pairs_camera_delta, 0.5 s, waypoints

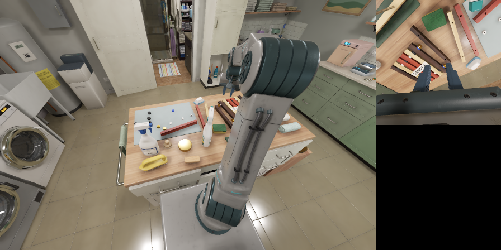R 228 -182 719, 9 45 89, -95 -22 20, 29. Base. Head -14 48. Camera 724, 0 -67 -74

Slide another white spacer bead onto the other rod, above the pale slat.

position x=-104 y=-17 z=+72 rotation rx=-0.3 ry=+6.3 rz=+7.7 | base forward=+0 left=+0 turn_left=+0.0
